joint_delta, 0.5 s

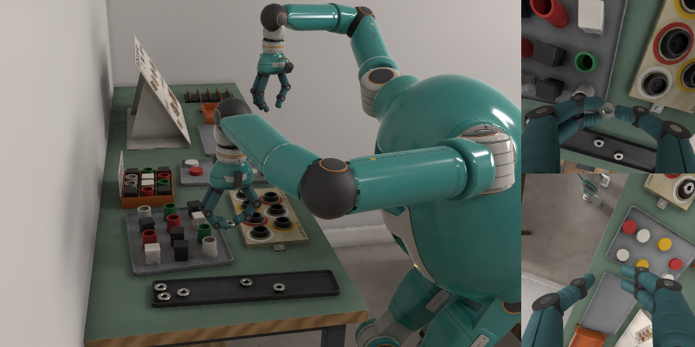R joints 98 126 -58 124 118 -94 -1, 325 -424 173, 1 1 -100, 89 46 1, 35, tips 0 -27 146, 12 25 146, -12 25 146. L joints 109 45 -66 95 -90 97 -93, 511 51 64, 3 2 -100, -97 -22 -4, 14, tips 0 17 129, 12 -14 131, -12 -15 131. Torso joints 399. Base. Camera 665 1119 651, -18 -90 -40, -98 19 2

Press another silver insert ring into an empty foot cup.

R499500499500500502500501t500500500i500499500m500499500 L551342476452500493618486t500491496i500508496m500508496 B500500500
